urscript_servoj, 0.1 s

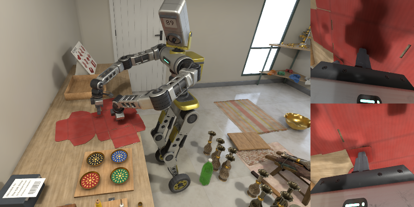R joints 78 1 -94 44 -98 76 -140, 569 -23 22, 7 1 -100, -8 100 0, 0. L joints 82 36 -108 92 -80 44 -128, 460 68 16, 4 -47 -88, -6 88 -48, 0. Torso joints 446. Base. Camera 556 1011 706, -30 -80 -53, -94 33 3
servoj([1.3623, 0.0162, -1.6384, 0.7694, -1.7075, 1.3182, -2.4382]) # right
rq_move(255) # right
servoj([1.4316, 0.6341, -1.8783, 1.6101, -1.3929, 0.7641, -2.2302]) # left
rq_move(255) # left
set_torso([0.446])
set_base([0.000, 0.000, 0.0000])

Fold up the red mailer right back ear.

servoj([1.3844, 0.0481, -1.6328, 0.8115, -1.6996, 1.3393, -2.4322]) # right
servoj([1.4219, 0.6238, -1.8839, 1.5991, -1.3971, 0.7599, -2.2298]) # left
set_torso([0.445])
set_base([0.000, 0.000, 0.0005])
